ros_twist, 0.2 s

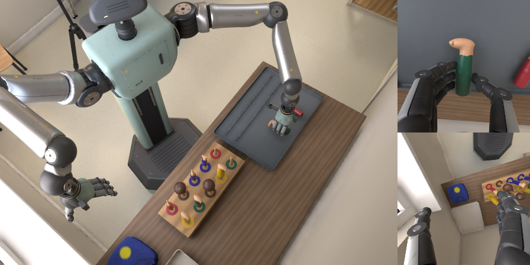R 431 -440 462, 0 0 -100, 0 100 0, 126, tips 0 -75 145, 23 74 147, 0 74 147, -23 74 147. L 547 394 48, 9 -4 -100, -15 99 -5, 27, tips 0 22 145, 23 -21 147, 0 -22 146, -23 -22 147. Base. Camera 882 -292 1454, -37 24 -90, 64 76 -6

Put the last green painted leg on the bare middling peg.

right_twist: {linear: {x: 0.000, y: 0.000, z: 0.000}, angular: {x: 0.00, y: 0.00, z: 0.00}}
right_gripper: {position: 0.126}
right_thumb: {thumb_x: 0.000, thumb_y: 0.000, thumb_z: 0.000}
right_index: {index_x: 0.000, index_y: 0.000, index_z: 0.000}
right_middle: {middle_x: 0.000, middle_y: 0.000, middle_z: 0.000}
right_ring: {ring_x: 0.000, ring_y: 0.000, ring_z: 0.000}
left_twist: {linear: {x: -0.004, y: -0.042, z: 0.055}, angular: {x: -0.36, y: 0.26, z: 0.26}}
left_gripper: {position: 0.012}
left_thumb: {thumb_x: 0.000, thumb_y: 0.000, thumb_z: 0.000}
left_index: {index_x: 0.000, index_y: 0.000, index_z: 0.000}
left_middle: {middle_x: 0.000, middle_y: 0.000, middle_z: 0.000}
left_ring: {ring_x: 0.000, ring_y: 0.000, ring_z: 0.000}
cmd_vel: {linear: {x: 0.000, y: 0.000}, angular: {z: 0.00}}
